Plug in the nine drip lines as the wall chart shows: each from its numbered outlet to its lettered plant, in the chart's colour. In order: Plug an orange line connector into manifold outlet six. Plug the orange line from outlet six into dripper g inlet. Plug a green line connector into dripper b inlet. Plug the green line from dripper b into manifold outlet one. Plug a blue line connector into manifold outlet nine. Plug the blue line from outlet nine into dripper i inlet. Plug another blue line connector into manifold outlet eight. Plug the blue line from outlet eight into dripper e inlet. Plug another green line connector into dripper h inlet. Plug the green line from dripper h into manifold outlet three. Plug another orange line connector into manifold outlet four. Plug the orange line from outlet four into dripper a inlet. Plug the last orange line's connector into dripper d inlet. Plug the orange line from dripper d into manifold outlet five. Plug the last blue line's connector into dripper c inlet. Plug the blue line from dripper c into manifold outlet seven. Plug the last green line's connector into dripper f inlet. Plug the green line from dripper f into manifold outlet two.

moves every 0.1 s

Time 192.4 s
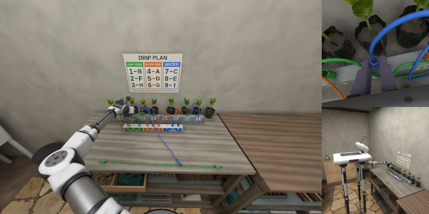C534 R436634418501570571600498500015e424589287 E500534

R500508500
R500511500
R500508500
hold
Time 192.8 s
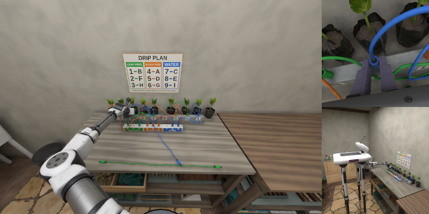C534 R436636418501569572600498500015e424591287 E500534

hold
R500508500
R500511500
R500514500
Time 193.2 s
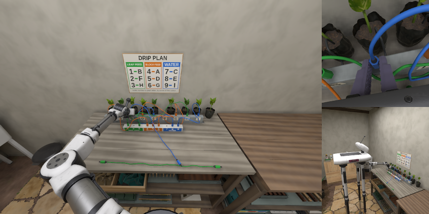C534 R436637418501569573600498500015e424591287 E500534

R500517500e502502503
Re502502502
hold
R500506500
